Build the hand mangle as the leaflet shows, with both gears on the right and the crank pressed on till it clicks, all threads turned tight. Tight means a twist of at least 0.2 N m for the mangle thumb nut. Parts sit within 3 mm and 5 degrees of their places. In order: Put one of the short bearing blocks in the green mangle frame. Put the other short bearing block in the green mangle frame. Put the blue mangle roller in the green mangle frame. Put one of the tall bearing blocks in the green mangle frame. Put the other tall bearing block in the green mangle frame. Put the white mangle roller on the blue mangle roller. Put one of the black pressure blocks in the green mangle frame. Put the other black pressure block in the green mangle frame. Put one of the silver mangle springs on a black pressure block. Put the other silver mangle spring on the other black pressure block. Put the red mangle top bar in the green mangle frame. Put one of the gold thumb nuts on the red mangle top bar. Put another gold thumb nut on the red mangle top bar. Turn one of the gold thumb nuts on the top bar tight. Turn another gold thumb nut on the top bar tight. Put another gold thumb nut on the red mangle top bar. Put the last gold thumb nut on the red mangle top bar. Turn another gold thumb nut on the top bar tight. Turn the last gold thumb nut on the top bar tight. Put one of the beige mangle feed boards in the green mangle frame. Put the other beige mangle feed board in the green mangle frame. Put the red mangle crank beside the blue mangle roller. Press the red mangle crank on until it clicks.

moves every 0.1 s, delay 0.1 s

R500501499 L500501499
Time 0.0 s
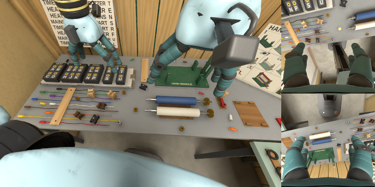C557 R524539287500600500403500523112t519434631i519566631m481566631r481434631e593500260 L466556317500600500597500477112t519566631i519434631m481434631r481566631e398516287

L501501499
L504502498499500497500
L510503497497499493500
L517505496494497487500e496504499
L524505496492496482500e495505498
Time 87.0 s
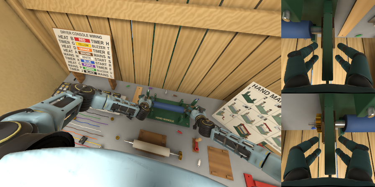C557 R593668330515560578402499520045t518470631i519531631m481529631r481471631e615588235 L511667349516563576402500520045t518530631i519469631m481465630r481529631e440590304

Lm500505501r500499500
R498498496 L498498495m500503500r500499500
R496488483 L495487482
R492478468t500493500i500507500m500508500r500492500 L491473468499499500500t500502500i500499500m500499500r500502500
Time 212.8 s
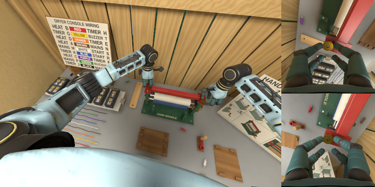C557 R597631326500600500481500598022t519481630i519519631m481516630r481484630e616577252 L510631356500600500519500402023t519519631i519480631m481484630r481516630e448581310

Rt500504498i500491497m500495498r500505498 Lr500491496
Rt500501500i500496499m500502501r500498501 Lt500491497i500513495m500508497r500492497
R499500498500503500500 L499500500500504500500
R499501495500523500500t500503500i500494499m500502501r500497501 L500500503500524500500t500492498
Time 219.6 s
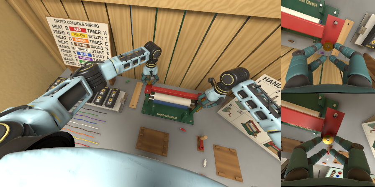C557 R593631321500600500596500528029t518477631i519523631m481513629r481487629e615582248 L513631362500600500404500473029t518522631i519477631m481487628r481511628e453573314

R509500505500428500500t500501500m500508502r500492502 L490500493500428500500i500501500m500492502r500509502
R507500507500428500500m500506502r500494502 L491500491500428500500m500494502r500507502
R506500509500429500500t500505500i500495500m500500501r500500501 L493501490500428500500t500496500i500505500m500500501r500500501
R504500510500429500500t500503499i500495498m500496499r500504499e500490510 L495501489500428500500m500502501e493511495
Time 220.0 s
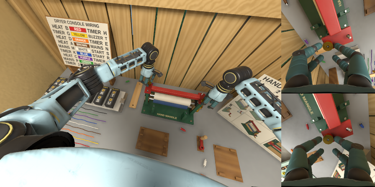C557 R596631323500600500542500591027t518479631i519522631m481520631r481480631e616579250 L510631359500600500458500409027t518521631i519478631m481480631r481520631e449577312

R501500510500432500500t500504500i500496500m500497500r500503500e500490511 L497501489500432500500t500498500i500502500m500500501r500500501e496510495
R500500507500452500500t500502499i500496499m500496499r500504499 L498501491500452500500i500504499m500503499r500497499
R499500503500475500500t500506499i500491498m500493498r500507498 Lt500496498i500509497m500508497r500492497
R499501500t500508497i500487495m500489496r500511496 Lt500493497i500512495m500512495r500488495
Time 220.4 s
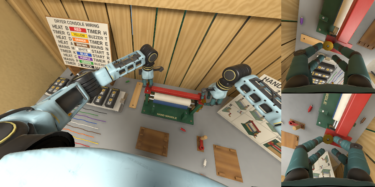C557 R597631326500600500481500598022t518481631i519519631m481515630r481485630e616576252 L510631356500600500519500402023t518519631i519481631m481483630r481517630e448580311

L500500499i500511496r500491497
Rt500509497i500486495m500492497r500508497 Lt500492498i500512496m500507498r500493498
R499500498500504500500t500508498i500487496m500497499r500503499 L500499499500504500500
R499500495500524500500 L500499503500523500500i500512496
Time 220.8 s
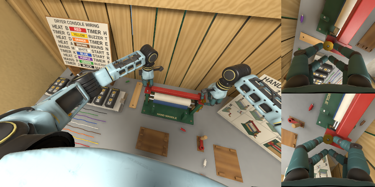C557 R597631326500600500480500598020t518482630i519518631m481507627r481493627e616576252 L510631356500600500519500402021t518518630i519481631m481493627r481507627e448580311

R499500491500546500500t500507498i500488496m500500501r500501500 L501499507500546500500t500493498
R497500488500563500500t500506498i500490497m500501501r500499501 L502499509500563500500
R496500488500569500500t500505499i500492498m500503502r500497502 L504500509500569500500
R493500489500571500500t500504499i500493498m500504501r500496501 L506500508500571500500t500494498i500511496m500499500r500499500
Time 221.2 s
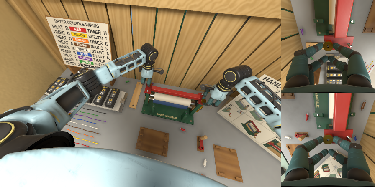C557 R596631323500600500542500591021t518482631i519519631m481508628r481492628e616578249 L510631359499600500458500409021t518518630i519481631m481493627r481507627e450577312

R492500490501571500500t500503500i500495499m500505502r500495502 L508499507500571499500r500500501
R490501492500571500500t500502499i500496499m500505501r500495501e497508496 L509499505500571499500
R489501495500571500500i500496499m500504501r500496501 L510499503500571499500i500511497
R488501497500571500500r500497501 L511500500500571500500
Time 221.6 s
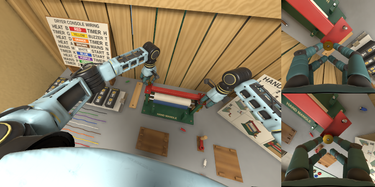C557 R593631321500600500596500528022t518481631i519519631m481513630r481487630e615581247 L513631362500600500404500471021t518518630i519481631m481492627r481508628e454574313

R488500499500567500500t500501500i500498500 L511500498500568500500t500496499i500508498e511489502
R492500499500549500500i500499500m500499500r500501500 L507499497500549500500t500498500i500503499
R496500499500523500500t500499500i500501500m500500499r500500499 L503499497500523500500t500501500i500499500m500499500r500501500
R502501498500486500500t500497500i500503500m500502500r500498500 L497500498500486500500t500503500i500497500m500497500r500504500
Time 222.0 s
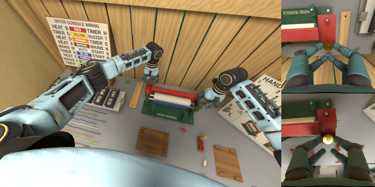C557 R590631321500600500594500467023t518480631i519520632m481514630r481486630e613585248 L516631361500600500406500533023t518520631i519481631m481492627r481508628e456571314

R507501498500456500500t500497500i500504500m500503500r500497500 L492500499500456500500i500497499m500496500
R510500499500437500500 L489501499500437500500
R511500501500430500500i500501500m500505501r500495501 L488501498500430500500t500499500i500499500m500493502r500508502
R510500504500429500500m500505501r500495501 L489501496500429500500t501500500m500492502r500509502
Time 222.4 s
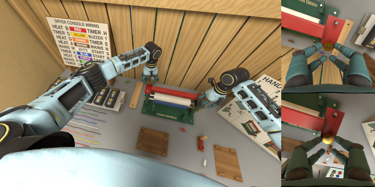C557 R593631321500600500596500528029t518477631i519523632m481517630r481483630e615582248 L513631361500600500404500472028t518522631i519478630m481487628r481512628e454573313

R509501505500428500500t501500500m500505501r500495501 L490501493500428500500t500500501m500492503r500509502e488509498
R507500507500428500500 L491500491500428500500t500501500m500494502r500506501
R506500508501428500500t501505500i500494499m500498500r500502500 L493500490500428500500t500496500i500504500m500500502r500500501
R503500510500429500500t500503499i500494498m500496499r500504499e501490509 L495500489500429500500t500497499i500504499m500502500r500497500
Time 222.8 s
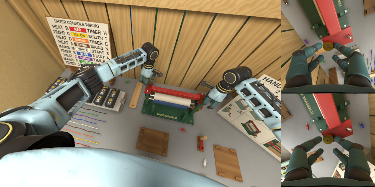C557 R596631323500600500542500591028t519478631i519522632m481521631r481479631e616579250 L510631359500600500458500409027t519521631i519478631m481480631r481520630e450577312

R501500510500433500500t500504500i500495499m500497500r500503500e500490510 L497501489500433500500t500494499i500508498m500508498r500491498
R500500507500453500500t500502499i500495498m500497499r500503499 L499501491500453500500t500493497i500512496m500512496r500487496
R500500502500481500500t500505498i500491497m500493498r500507498 L499501496500481500500
R499501496500517500500t500508497i500487495m500489496r500511496 L500500502500517500500t500492497i500512496m500508497r500492497
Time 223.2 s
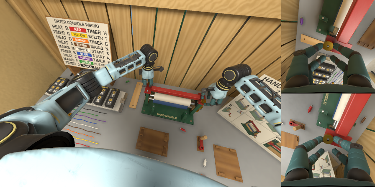C557 R597631326500600500483500598022t519481631i519519631m481516630r481484630e616576252 L510631356500600500518500402021t519518630i519481630m481490628r481509628e448580311

R499500491500545500500t500506498i500489497m500493498r500507498 L500500506500546500500t500492498i500512496m500504499r500496499
R497500489500563500500t500506498i500488496m500495498r500505498 L501500509500563500500
R495500488501569500500 L503500509500569500500
R493500489500570500500t500507498 L505500508500570500500
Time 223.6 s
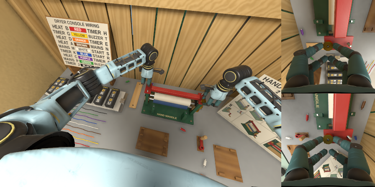C557 R596631323500600500544500590021t519482630i519519630m481509627r481491627e616578249 L510631359500600500457499410020t519518630i519481630m481493627r481507627e450577312

R492500491500570500500 L507500507500570499500e510486505
R490500493500570500500e497508497 L508501505500570499500t500493498i500511497m500501500r500499500e511487504
R489500495500570500500e496508498 L509500503500570499500t500494498i500510497m500499500r500501500e511488503
R488500497500571500500 L510500500501571500500i500509497
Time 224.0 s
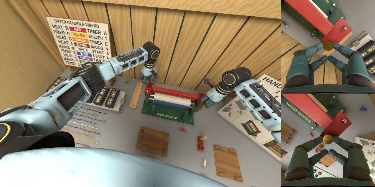C557 R593631321500600500596500528020t519482630i519518630m481508627r481492627e615581248 L513631362500600499404500472020t519518630i519481631m481492628r481507628e454573314

R489500499500567500500t500505498i500491497 L510500498501567500500t500496499i500507498m500499500r500501500
R492500500500548500500t500502499i500497499 L507500499500548500500t500499499i500502499
R496500500500523500500t500499500i500501500m500501500r500499500 L503500500500523500500t500501500i500499500
R502501499500486500500t500497500i500503500m500503500r500497500 L498501501500486500500t499503500i500497500m500497500r500503500
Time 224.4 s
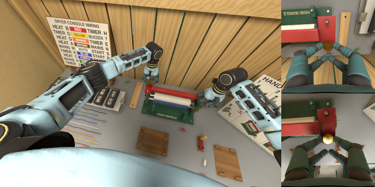C557 R590631321500600500594500467022t518481630i519519630m481508627r481492627e613585248 L516631362500600499406500533022t519519630i519480631m481491628r481508628e457571314

R507500498500456500500 L492501500500456500500i500497500
R510500499501437500500 L489501499500437500500t500502500i500497500
R510500500500430500500t501500500m500506502r500494502 L488500497500430500500t500501500i500501500e488507500
R510500503500429500500t500501500m500506502r500494502 L489500495500429500500t500499500i500501500m500493502r500508502e487508499
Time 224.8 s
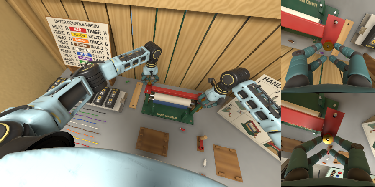C557 R593631321500600500596500528027t518478630i519521631m481512627r481488627e615582248 L513631362500600499404500472028t519522630i519478631m481489628r481510628e454573313

R509501505500428500500t500500501m500508503r500492503 L489500493500428500500t500500501i500501500m500491502r500509502e486508499
R508501508500428500500m500507502r500493502 L491501491500428500500i500499501m500491503r500509503
R506500509500428500500t500504500i500496500m500502502r500498502 L493501489500428501500t500496500i500504500m500498502r500503502
R503500509500429500500t500502499m500498500r500502500 L496501489500428501500t500498499i500504499m500502500r500498500
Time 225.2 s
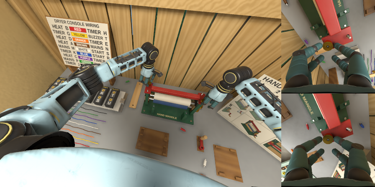C557 R596631323500600500542500591026t519479631i519521631m481519630r481481630e616578250 L510631359500600500458500409026t519521631i519479631m481481630r481519630e449576312

R501500509501433500500t500503500m500498501r500502501 L497501489500433500500t500497500i500504500m500502501r500499501
R500500507501453500500m500499500r500502500 L499501492500454500500t500498499i500504499m500502499r500498499
R499500502500481500500t500505498i500493497m500495498r500505498 L499500496500481500500t500494498i500508497m500506498r500494498
R498500496500517500500t500508497i500487495m500490496r500510496e501499499 L499500501500517500500t500491497i500512496m500510496r500489496
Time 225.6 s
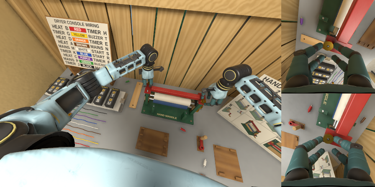C557 R597631326500600500483500598022t519481631i519520631m481517630r481483630e616577252 L510631356500600500517500401022t519519631i519481631m481484630r481516630e449580311

R498501491500546500500e502501494 L500500506500545500500t500495498i500508497m500505498r500495498
R497500489500563500500t500508498i500487496m500493498r500507498e502504491 L501500509500563500500t500498500i500504499m500498501r500502501
R495500488500569500500e501506492 L503500509500569499500
R494500489500570500500 L504500508500570499500t500497499i500506498m500498501r500502501
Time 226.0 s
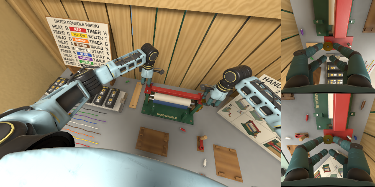C557 R596631323500600500543500590020t518482630i519519630m481508627r481492627e616578249 L510631359500600499457499410022t519519631i519480631m481487629r481513629e450577312

R492500491500570500500t501505499i500491498m500503502r500497502 L507500507500570499500t500496499i500508498m500501500r500499500
R490500493500571500500t501502500i500495499m500507503r500493503 L508500505500571500500t500494498i500509497m500503499r500497499
R488500496500571500500t501503499m500506502r500494502 L510500503500571500500i500510496m500504498r500496498
R488501498500571500500 L509501502500571500500t499493498i500511497m500505498r500495498e511488502
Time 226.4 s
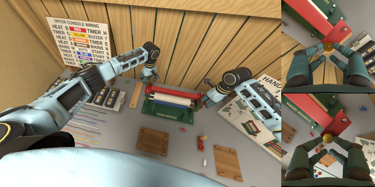C557 R593631321500600500596500528021t518481631i519519631m481512629r481488629e615581248 L513631361500600499404499472021t519518631i519482630m481488629r481512629e454573314

R488501500500567500500t500503499i500496499m500501500r500499500 L509501501500567499500t499494499i500508498m500503499r500497499
R492501501500548500500t500501500i500499500m500499500r500501500 L506501499501548499500t500498499i500503499m500499500r500501500
R496501500500523500500t500499500i500501500 L503500499501523499500t500501500i500499500m500496501r500504501
R502501500500486499500t500497500i500503500m500502500r500498500 L497500499500486500500t500504500i500497500m500494502r500506502
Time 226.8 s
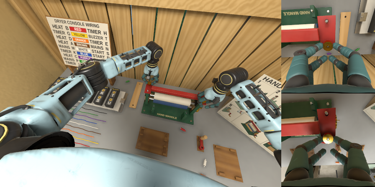C557 R590631321500600500594500467023t518480631i519519631m481513629r481487629e613585248 L516631362500600500406500533022t519519631i519480631m481490628r481510628e456571314

R507501498500456499500t500497500i500504500m500503500r500497500 L492501500500456500500t500503500m500495501r500505501
R510500499500437500500 L489501499500436500500
R511500500500430500500t500499500i500501500m500505500r500495500e509485500 L488501497500430500500i500500499m500495501r500505501
R510500503500429500500m500505501r500494501e508485502 L489500495500429500500i500500501m500494501r500506501
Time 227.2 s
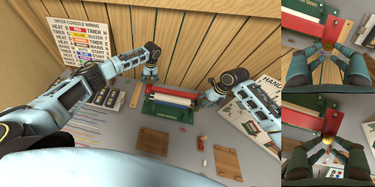C557 R593631321500600500596500527029t518477631i519523631m481516629r481484630e615582248 L513631362500600500404500472027t519522631i519478631m481485629r481515629e453573314

R509500505500428500500m500505501 L490501493500429500500i500500501m500494502r500506502
R508500507500428500500m500504501r500496501 L491500492500428501500e490509497
R506500509500428500500m500503501 L493501490500428500500t499501500m500497501r500503501e491509497
R503500510500429500500r500498501 L496500489500428500500
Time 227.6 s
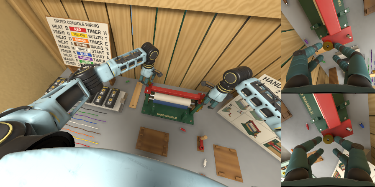C557 R596631323500600500542500591029t518477631i519523631m481521630r481479630e616577250 L510631359500600500458500409028t519522631i519478632m481479631r481521631e449576312

R501501510500433500500 L497501488500432500500
R500500506500452500500 L499501491500452500500
R500500503 L499501495
R499500500500492500500
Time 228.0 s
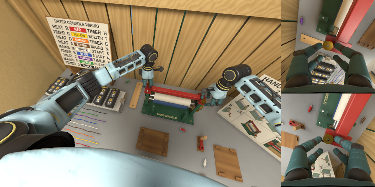C557 R597631326500600500481500598029t518477631i519523631m481522631r481478631e616576252 L510631356500600500520500402028t518523631i519478632m481478631r481522631e448580311

L500500499500499500500
hold
hold
R499501499500505500500 L499500501500511500500
R499501499500510500500t500505500i500495500m500495500r500505500 L499501503500522500500
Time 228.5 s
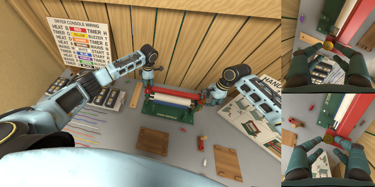C557 R597631326500600500480500598029t518477631i519523631m481522631r481478631e616576252 L510631356500600500520500402028t518523631i519478632m481478631r481522631e448580311

L500501505500530500500
R499500499500506500500t500505500i500495500r500505500 L500501504500530500500t500496500i500506499m500505500r500496500
Rt501500500i500495500m500495500r500506500 L500500503500522500500
Ri500499500m500495500r500505500 Lt500496500i500506499r500496500
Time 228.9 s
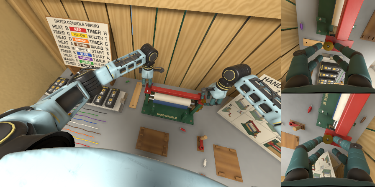C557 R597631326500600500489500599022t518480632i519519631m481517631r481482631e616576252 L510631358500600500487500401025t518521631i519480631m481480631r481520631e449578312

R499501499r500505500 Lt500501500i500501500m500505500r500496500
Rt500501499i500500499m500495500r500506500 Lm500504500r500496500
Rm500495500r500505500 Lm500504500r500496500
Rr500506500 Lm500504500r500496500
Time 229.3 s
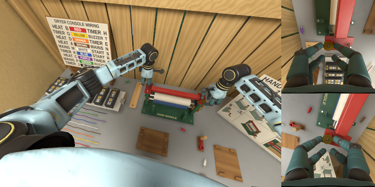C557 R597631326500600500489500599023t519479631i519519631m481512631r481489631e616576252 L510631358500600500481500402024t518521631i519481632m481485631r481516631e449578312

Rm500495500r500506500 Lm500504500r500496500
Rm500495500r500505500 Lm500504500r500496500
Rt499500500 Lm500504500r500496500
Rt500507498i500489496m500490495r500511494 Lm500504500r500496500
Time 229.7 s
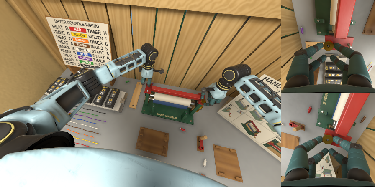C557 R597631326500600500489500599023t519480631i519519631m481508631r481494632e616576252 L510631358500600500482500402024t518521631i519481632m481489631r481511631e449578312

Rt500521491i500469485m500472481r500529480 Lm500504500r500496500
Rt500532482i500456468m500459463r500542461 Lm500505500r500496500
Rt500533480i500454464m500458459r500543457 Lr500496500
Rt500533480 Lt500494498i500512496m500509496r500491496
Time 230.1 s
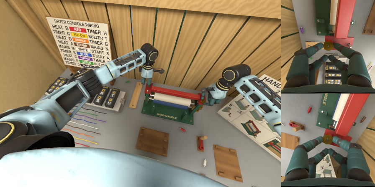C557 R597632326500600500489500599018t519482630i519517630m481505630r481496630e616577252 L510631358500600500482500402024t518521631i519481632m481493631r481508631e449578312

Lt500480492i500532484m500527481r500472482
Rt500532481i500454463 Lt500469483i500545467m500540463r500460464
Lt500467481i500547462m500542458r500458459
Lr500458459
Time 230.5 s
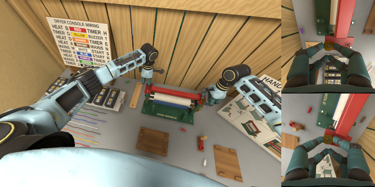C557 R597632326500600500489500599018t519483630i519516630m481505630r481496630e616577252 L510631358500600500481500402018t518518629i519484631m481496630r481505630e449578312

hold
Li500547461
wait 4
L499499498
hold
hold
hold
R499499498500505500500 L499499499500505499500
R499499497500511500500 L500499500500511499500
R499499496500515500500 L500499501500515500500
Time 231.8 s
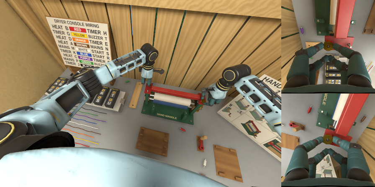C557 R596632326500600500494500600018t519483630i519516630m481505630r481496630e616577252 L510631358500600500477500403018t518518629i519484631m481496630r481505630e449578312

R499499496500517500500 L500499501499517500500
R499499496500517500500 L500499501499517500500
R499500496500516500500 L500499501500516499500
R499500497500511500500 L500499500500511499500
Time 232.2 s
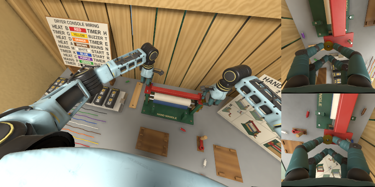C557 R596632325500600500513500599018t518483630i519516630m481505630r481496630e616577251 L510631359500600500458499409018t519518629i519484631m481496630r481505630e450577312

R499499498500506500500
hold
L499499498500501500500
hold
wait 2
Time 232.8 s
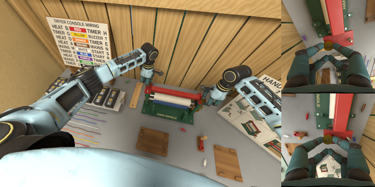C557 R596632324500600500518500598018t518483630i519516630m481505630r481496630e616577250 L510631359500600500454500411018t519518629i519484631m481496630r481505630e450577312

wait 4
R499499498500506500500 L500499499500506500500
R499499497500510500500 L500499500500511500500
R499499497500514500500 L501499500500515500500
R499499497500515500500 L501499500500517500500
R499499497500511500500 L501499500500517500500
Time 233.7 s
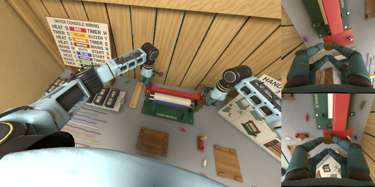C557 R596632324500600500528500596018t518483630i519516630m481505630r481496630e616578250 L511631360500600500444500417018t519518629i519484631m481496630r481505630e450576312

R499499498i499454462 L501499500499516500500
Ri499454462 L500499500499512500500
Ri499454462 L500499499
Ri499454462
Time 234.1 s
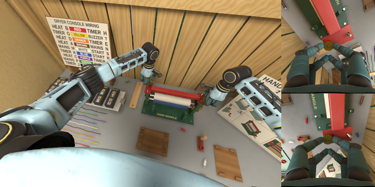C557 R596632324500600500535500594018t518483630i519516630m481505630r481496630e616578250 L511631360499600499431499427018t519518629i519484631m481496630r481505630e451575312

Ri499454462
Ri498454462
Ri498454462
Ri498454462
Rt501517493i499472486m500475484r500526483 Lt500483493i500529485m500525483r500475483
Rt500499500i500499500m500501500r500501500 Lt500501500i500501500m500501500r500501500
Rt500498500i500502500m500502500r500498500 Lt500502500i500498500m500498500r500502500
Rt500496500i500504500m500504500r500496500 Lt500504500i500496500m500496500r500504500
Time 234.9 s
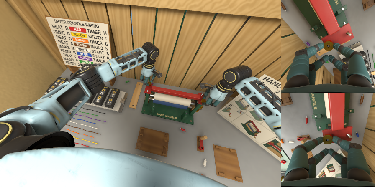C557 R596631324500600500535500594022t518480630i519518631m481508631r481494631e616578250 L511631360500600500431499428022t519520630i519482631m481495630r481508631e452575313

Rt500492500i500508500m500513500r500487500 Lt500508500i500493499m500487500r500512500
Rt501491501i500509500m500515500r500483500 Lt499509501i500493499m500483500r500515500
Rt501496501i500505500m500513500r500485500 Lt499504501i500496500m500485501
Rt501502501i500501500m500508500 Lt499498501i500499500r500508500
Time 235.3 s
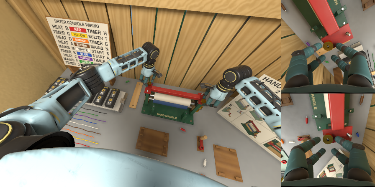C557 R596631324500600500535500594038t518472631i519526631m481520631r481480631e616578250 L511631360500600499430499428037t519528630i519475631m481480631r481520631e452575313

R499493499i500498500 L498491499
R499480499r500498500 L497474499500499500500m500498500e492489504
R499469499t500499500i500500501m500503500r500497500 L483469497501493500500t500501500i500499500m500497500r500503500e478490506
R499466499i500501500 L462480493500483500500
